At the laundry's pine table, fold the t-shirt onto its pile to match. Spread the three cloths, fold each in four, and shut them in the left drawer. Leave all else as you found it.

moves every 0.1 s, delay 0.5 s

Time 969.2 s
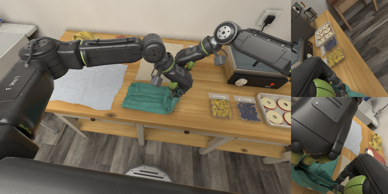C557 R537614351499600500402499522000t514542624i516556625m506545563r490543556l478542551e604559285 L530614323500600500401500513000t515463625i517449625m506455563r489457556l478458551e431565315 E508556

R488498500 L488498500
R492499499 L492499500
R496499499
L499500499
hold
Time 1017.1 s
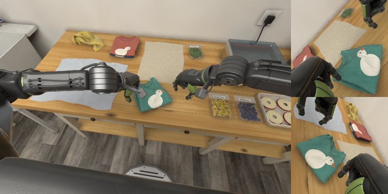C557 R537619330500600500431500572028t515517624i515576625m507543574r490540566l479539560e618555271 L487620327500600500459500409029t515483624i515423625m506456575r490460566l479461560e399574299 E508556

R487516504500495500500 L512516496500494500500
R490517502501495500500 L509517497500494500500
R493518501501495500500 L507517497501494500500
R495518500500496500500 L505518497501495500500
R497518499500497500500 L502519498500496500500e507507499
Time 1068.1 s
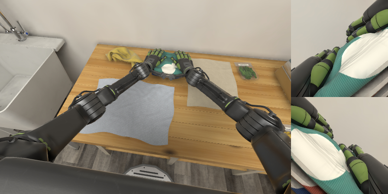C557 R548650395496589546492454589031t557604574i527645592m504653602r482645597l460623585e583598284 L517650401518589542465546418029t556396574i527357597m505347602r482355597l460377585e452603302 E508556

hold
Rt501500500
Lt499500501
Rt499500500 L500500499
R499501499t497501500 L500501499
R500502499t496501500 L499501499t501500500
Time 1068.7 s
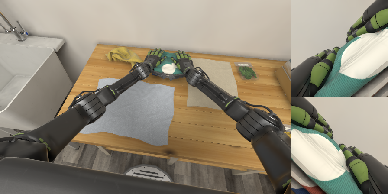C557 R548650395496589546492454588030t557603574i527644597m505654602r482645597l460623585e583598284 L517650401518589542465546418029t556396574i527357597m505347602r482355597l460377585e452603302 E508556

R500502499t498501500 L499502499
R500502499m499500500 L499503499t499500500
R499503499t502499500 L499503499t497499500
R500503499 L499503499t496498500
Lt498499500
Rm500499500 Lt499500500
Lt500501500r500501500
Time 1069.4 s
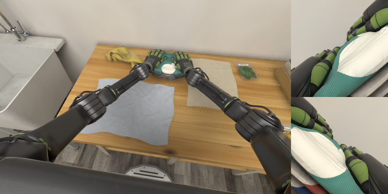C557 R548651396496589546492454588029t554604574i527644597m505654602r482645597l460623585e582599285 L517651401518589542465546418030t557397575i527357597m505347602r482355597l460377585e452603302 E508556

hold
R499500498t502499501 L499500498t502501500
R499496498 L499496498500500501500e496496504
R500489499 L500489498e494495505
R500480499 L500480499t502501500
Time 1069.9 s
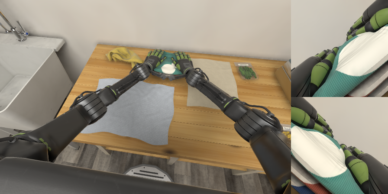C557 R548651396495589546492454588029t555604574i527644596m504653602r482645597l460623585e582599285 L517651401518589542465546418029t554395574i527357597m505347602r482355597l460377585e453603302 E508556

R499474499e512486505 L500473499
R499471498 L499470499t501500500
R500471498t499501500 L500472498t499499500
R500474498499498500500 L499475498499500500500t499499500
R500477497498496500500t500500499 L498478498497499501500
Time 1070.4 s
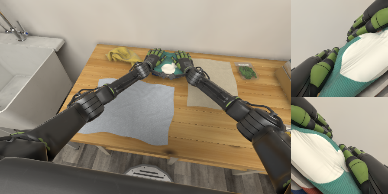C557 R548649395496589546492454589030t556603575i527644597m504653602r482645597l460623585e583598284 L517649400518589542465545418030t555396574i527357597m505347602r482356597l460377585e451602303 E508556

R501477494499496499500t499501500 L494479498497499501500
R502477491499496499500t499501500 L491480496497499501500
R502478489499495500500 L487480495497499501500
R503479487498495500500t501500500 L484480494497499501500
R503480484498495500500 L482482493497499501500
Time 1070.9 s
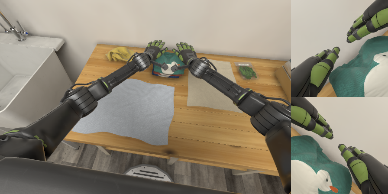C557 R548634395495589544490455589030t557603574i527644597m504653602r482645597l460623585e592589286 L517634400517590541466544417029t555396574i527357597m505347602r482356597l460377585e445598306 E508556

R504480481499495500500e519483493 L479482493497499501500
R504482478499496500500 L476483492497498501500
R505482477498496500500t499501500 L473484491497498501500
R505484475498495499500 L471485490497499501500e474491499
R506484473499495499500 L468486490497499501500
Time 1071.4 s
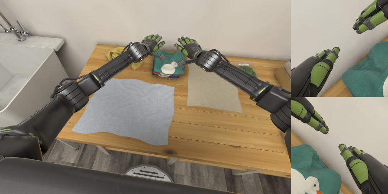C557 R549624390492590542483457589030t557604574i527644597m504653602r482645597l460623585e599583284 L511625398514592536466539414029t555396574i527357597m505347602r482356597l460377585e439595308 E508556

R506486471498495500500t499500500 L466488489497499501500
R507487469498495500500 L464490487497499501500
R508489467498496500500 L462492487497499501500
R508490467499496500500 L462493488497499502500
R506492471499496500500e515489480 L466495489497499501500
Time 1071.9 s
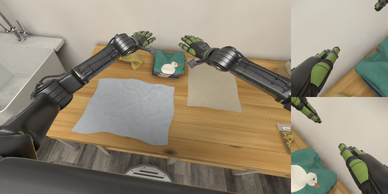C557 R552614376489591539474459588029t556604574i527644597m504653602r482645597l460623585e612574276 L495617394511594531468533411029t555396574i527357597m505347602r482356597l460377585e423591307 E508556

R505495476499497500500e511489485 L472497490498499501500
R504497482499498500500e508493488 L479498493498499501500
R502498489499498500500 L488499495
R501498495 L495499498
hold
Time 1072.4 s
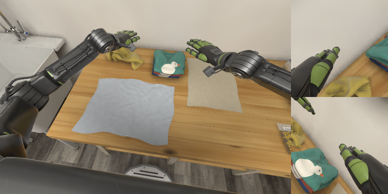C557 R556609362487592537468461586029t555604574i527644597m504653602r482645597l460623585e621570267 L477613388509596527469528409029t555396574i527357597m505347602r482356597l460377585e410589302 E508556

hold
hold
Lt502502501i499501501m500501501
Lt517517510i496508509m499519515r500506507l500501501
Lt522545528i492521519m499566523r502544523l502516513
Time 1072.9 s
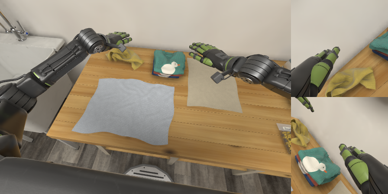C557 R558608355486593535465462586029t555604574i527644597m504653602r482645597l460623585e625567261 L470613386508597525470526408029t555396574i527357597m505347602r482356597l460377585e403587299 E508556

Lt503572542i491528521m501598492r505589507l510559516
Lt461587540i493529517m502582456r507590467l517578488
Lt445571523i497518509m496538455r506552449l514559461
Lt454542505i495509503m500507479r502514464l512521462
Lt478520497m502502493l504501484
Lt490508498m501501496r500501495l501500495
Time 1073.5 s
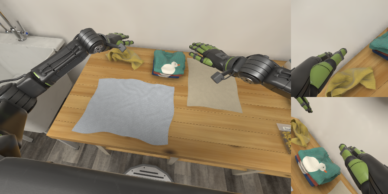C557 R558608355486593535465462586029t555604574i527644597m504653602r482645597l460623585e625567261 L470613386508597525470526408029t572414586i522366607m504375621r483370610l460382589e403587299 E508556

Rt502499501i499499502m500500501 Ll501500497
Rt517483510i496491509m500485513r500494506l500499501 Ll500500498
Rt522455528i492478519m499432523r502461522l502481514
Rt503428542i491469522m501399492r505414510l509443517
Rt461413540i493474516m502417460r507407466l517422487 Ll501500500
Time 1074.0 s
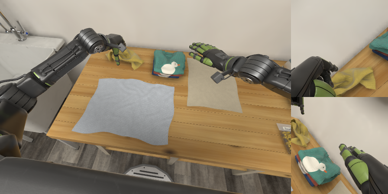C557 R558608355486593535465462586029t555604574i527644597m504653602r482645597l460623585e625567261 L470613386508597525470526408068t518510624i515398625m506457576r490460568l478461562e403587299 E508556

Rt445429522i497483508m503462457r505442448l514441460
Rt454458505m501492479l513478461
Rt478480497m500498493l504499484
Rt490492497m500500495r500500496l502500495
Rm500500496l501500497
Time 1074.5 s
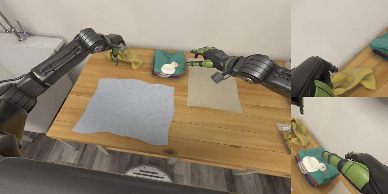C557 R558608355486593535465462586025t577562602i519623615m503581622r485598620l464597602e625567261 L470613386508597525470526408069t515512623i515399625m506457575r490460566l478461560e403587299 E508556

Rl500500498
Rt499499500
hold
hold
hold
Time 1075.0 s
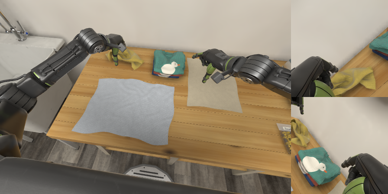C557 R558608355486593535465462586070t518489624i516606623m506543577r490540568l479539562e625567261 L470613386508597525470526408069t515512623i515399625m506457575r490460566l479461560e403587299 E508556

hold
hold
hold
hold
hold
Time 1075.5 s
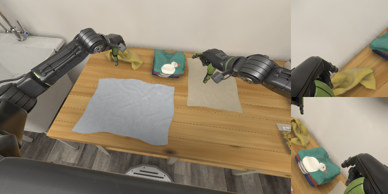C557 R558608355486593535465462586072t515488623i516606623m506543575r490540566l478539560e625567261 L470613386508597525470526408069t515512623i515399625m506457575r490460566l479461560e403587299 E508556

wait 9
L501500500t500488501i500506500
L503501502499499500500t500483501i500511500
L506503504499498500500t500485501i500511500
L508505505498497500500t500487500i500511500
L509507506498496500500t500487500i500512500
L511507507498496501500t500487500i500511500
L510508507498496501500t500489500i500512500
L509508506498496500500t500502500i500501500
L509509506497496500500t500491498i501512498m500500498r500499499l500500499
R499499499 L509509506497496501500t500498500i500505500m500499500r500499500
